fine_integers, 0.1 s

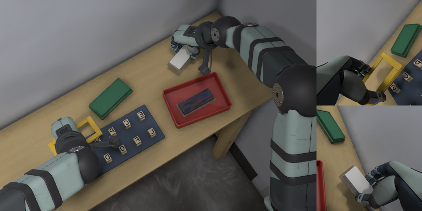R 579 -246 874, -1 -3 -100, 85 52 -3, 29, tips 13 17 104, 17 59 105, 3 58 105, -11 57 102. L 475 98 886, 0 0 -100, -99 -12 0, 50, tips 12 -7 105, 17 -70 108, 3 -68 106, -10 -68 102. Base. Camera 131 36 1883, 32 -15 -94, -42 -91 0
57939,-24620,87401,15330,27405,-494,2942,1258,1653,10424,1726,5870,10515,333,5839,10496,-1088,5715,10198,47505,9845,88588,-23531,20788,79,4971,1153,-686,10491,1705,-6995,10776,317,-6837,10568,-1044,-6843,10236,0,0,0

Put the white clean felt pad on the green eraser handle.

56789,-18333,87657,15715,27271,-943,1473,1222,3149,10122,1786,5130,10358,346,5615,10455,-1046,5427,10218,46288,8856,86812,-22532,21911,54,3507,1341,-4792,9393,1692,-5636,10687,401,-4404,9760,-1001,-6544,10193,-9,3,5
